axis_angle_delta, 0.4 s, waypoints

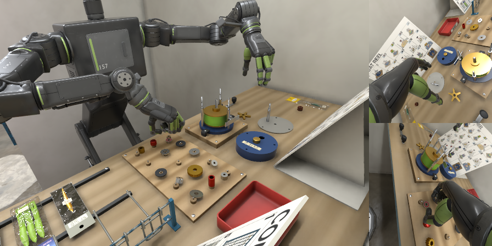R 430 -15 38, -1 1 -100, 64 77 0, 19, tips 16 23 106, 17 71 108, 6 44 74, -10 40 66, -22 39 60. L 536 291 172, -1 0 -100, -91 42 1, 94, tips 15 8 124, 24 -101 125, 6 -102 125, -10 -40 66, -22 -39 59. Base. Camera 920 -343 408, -67 55 -49, 66 75 -7

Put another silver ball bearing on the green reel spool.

right position: 0.3 0.0 -3.5; rotation: -0.99 -0.09 -0.12 0.6; gripper: 1.9; thumb: 0.0 0.0 0.1; index: -0.1 0.0 0.0; middle: 0.0 0.0 0.0; ring: 0.0 0.0 -0.1; little: 0.0 0.0 -0.1
left position: 0.0 0.0 0.0; gripper: 9.5; thumb: 0.0 0.0 0.0; index: 0.0 -0.1 0.0; middle: 0.0 0.0 0.0; ring: 0.0 0.0 0.0; little: 0.0 0.0 0.0
base: 0.0 0.0 0.0
